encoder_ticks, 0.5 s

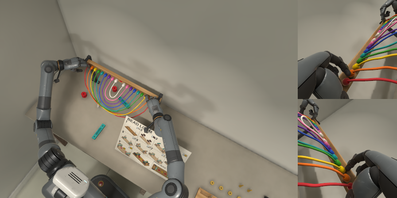R joints 112 47 -105 83 -138 -5 -118, 666 101 268, 50 43 -75, 29 74 61, 44, tips 17 5 121, 27 88 122, 6 44 75, -13 40 67. L joints 14 56 39 84 97 -76 -54, 565 564 267, 61 -21 -76, -60 50 -62, 38, tips 17 -5 121, 26 -75 121, 6 -44 75, -13 -40 66. Torso joints 571. Base. Camera 164 -214 1465, 38 25 -89, 66 -75 7
3317,2586,855,2998,480,1996,711,44,17,5,121,27,88,122,6,44,75,-13,40,67,2205,2684,2491,3006,3155,1187,1433,38,17,-5,121,26,-75,121,6,-44,75,-13,-40,66,571,0,0,2048

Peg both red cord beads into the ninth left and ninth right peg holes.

3317,2652,881,3065,489,2005,696,44,17,5,121,27,88,122,6,44,74,-14,40,66,2191,2700,2520,3024,3165,1171,1456,54,17,-4,121,29,-102,120,6,-44,75,-13,-40,66,571,1,0,2041
